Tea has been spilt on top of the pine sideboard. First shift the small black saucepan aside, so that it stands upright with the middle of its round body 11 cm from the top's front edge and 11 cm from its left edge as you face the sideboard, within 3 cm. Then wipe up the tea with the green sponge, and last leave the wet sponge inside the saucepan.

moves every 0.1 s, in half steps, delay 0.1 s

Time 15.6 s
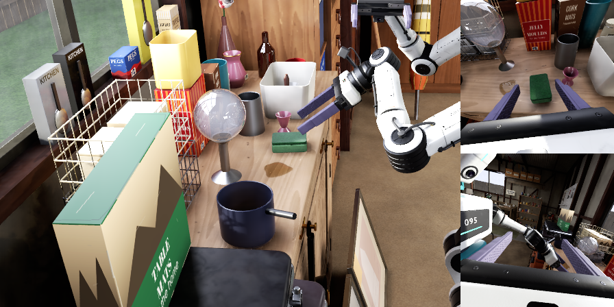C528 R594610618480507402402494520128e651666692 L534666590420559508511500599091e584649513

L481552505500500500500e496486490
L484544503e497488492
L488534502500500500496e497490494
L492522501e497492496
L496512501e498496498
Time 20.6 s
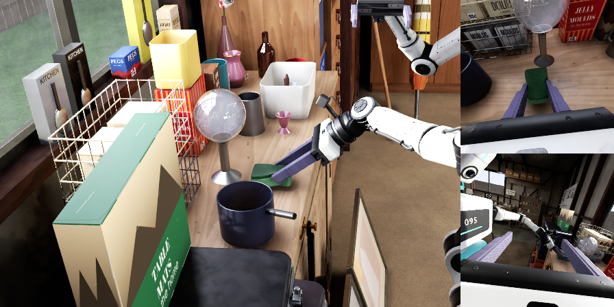C528 R594610618480507402402494520128e651666692 L514674542421559515519500598045e604629467

L494478477
L496486487
hold
L500498498
hold
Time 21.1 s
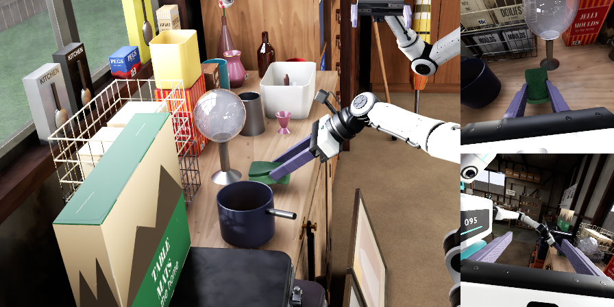C528 R594610618480507402402494520128e651666692 L513671539421559515519500598045e606627465

hold
L498490498500498498500
L497478494501496494500
L494460489502494486500e490474504
L491444481503492479500
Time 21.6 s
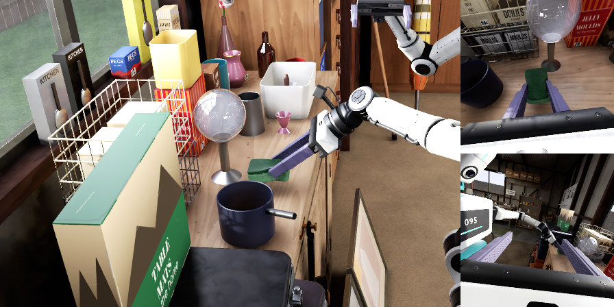C528 R594610618480507402402494520128e651666692 L512668538423562513516499599045e605626465

L487430470502490473500
L483426460501488469500
L481430448501486469500
L479440439501484467500
L476454431501484467500
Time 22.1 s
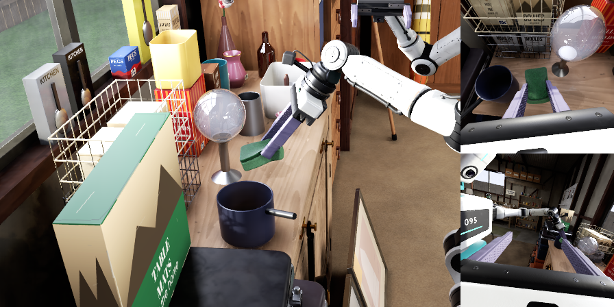C528 R594610618480507402402494520128e651666692 L507647525443582506503495600045e597615472

L473466423499484468500
L469478414499482470500
L469490412497482472500
L474500417496484474500
L478506429495486481500
